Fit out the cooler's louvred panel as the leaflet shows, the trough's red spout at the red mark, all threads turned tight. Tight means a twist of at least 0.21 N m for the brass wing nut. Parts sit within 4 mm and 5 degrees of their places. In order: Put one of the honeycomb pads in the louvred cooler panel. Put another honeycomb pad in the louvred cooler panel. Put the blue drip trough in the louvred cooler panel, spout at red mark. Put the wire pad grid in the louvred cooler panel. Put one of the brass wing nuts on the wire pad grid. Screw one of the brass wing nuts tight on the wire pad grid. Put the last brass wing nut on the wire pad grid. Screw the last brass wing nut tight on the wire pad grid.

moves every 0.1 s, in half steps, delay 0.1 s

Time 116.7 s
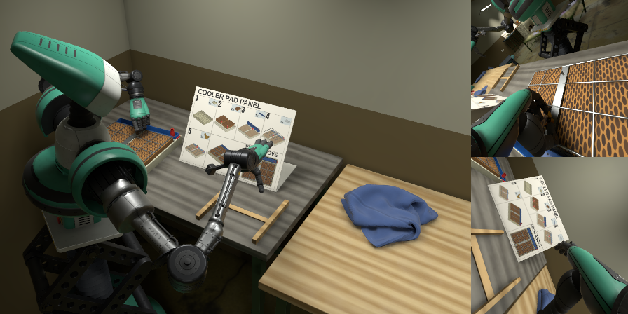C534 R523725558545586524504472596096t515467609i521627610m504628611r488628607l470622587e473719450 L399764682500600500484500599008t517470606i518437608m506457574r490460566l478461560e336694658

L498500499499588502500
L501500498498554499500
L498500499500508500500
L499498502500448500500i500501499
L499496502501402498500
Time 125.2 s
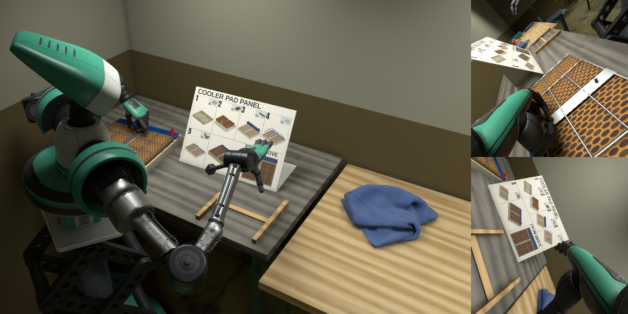C534 R523725558545586524504472596096t515467609i521627610m504628611r488628607l470622587e472718450 L399764683500600500422500562007t518469606i518436608m506457574r490460566l479461560e321714643

L498498499500596500500
L498496499500596500500
L496496500500596500500e590382550
L497496501500596500500
L499498497499590502500i501502498
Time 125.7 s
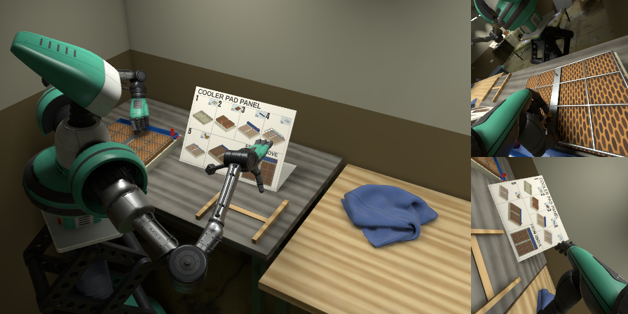C534 R523725557545586524504472596096t515467609i521627610m504628611r488628607l470622587e473719450 L399764683500600501500499600008t518469606i517436609m506457574r490460566l479461560e340688660

L501498498499558502500
L500500500500514500500i501503498
L497498501501454498500
L497496503501406498500
L499492502501388498500i500502500e391614465
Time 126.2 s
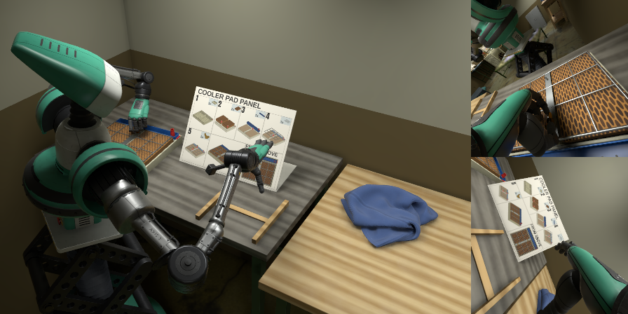C534 R523725557544586524504472596096t515467609i521627610m504628611r488628607l470622587e473719450 L399764682500600501511499599007t518469606i518437607m506457574r490460566l479461560e348682662

L503488499499392497500e399640444
L500484500501390498500i499499501e414630428
L503482499500384500500e426608418
L502486501500378500500e434580415
L499494502500378500500i500499500
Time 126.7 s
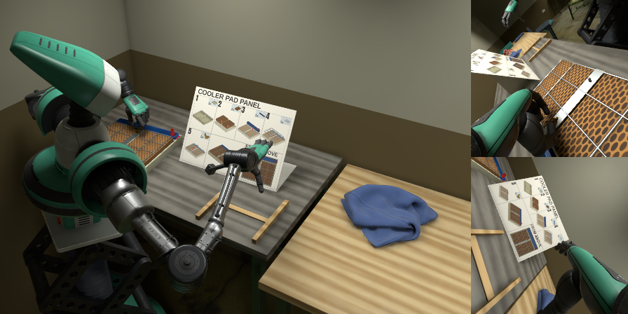C534 R523725557545586524504472596096t515467609i521627610m504628611r488628607l470622587e473719450 L399760683500600500413500549007t518469606i518438608m506457574r490460566l479461560e320716642

L497498501500378500500
L498500499501378498500
L501500498503380499500e473532432
L501500496502384501500e495544447
L501500496500384500500
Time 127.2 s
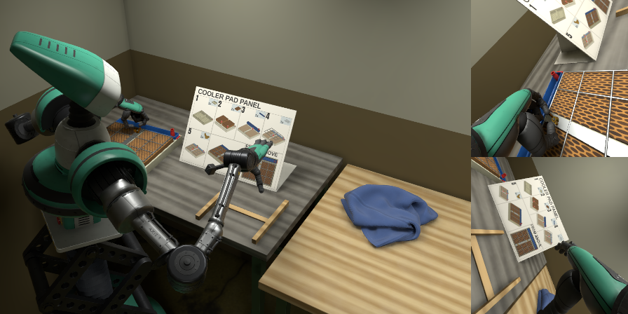C534 R523725557545586524504472596096t515467609i521627610m504628611r488628607l470622587e473719450 L398759684499600500412500452007t518469606i518437608m506457574r490460566l479461560e311725625

L501500498500380500500
L501504498502378501500
L501510498502380501500
L500516500503410503500e545506556
L500524500500458504500e519492535
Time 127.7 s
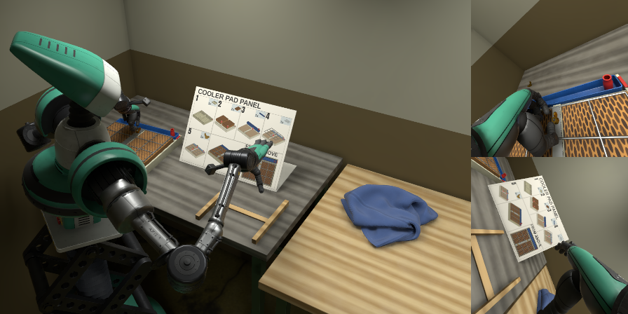C534 R523725557545586524504472596096t515467609i521627610m504628611r488628607l470622587e473719450 L398761683502600500500500400007t518469606i518437608m506457574r490460566l479461560e319734626

L501524498499490504500
hold
hold
hold
L500500500500506500500
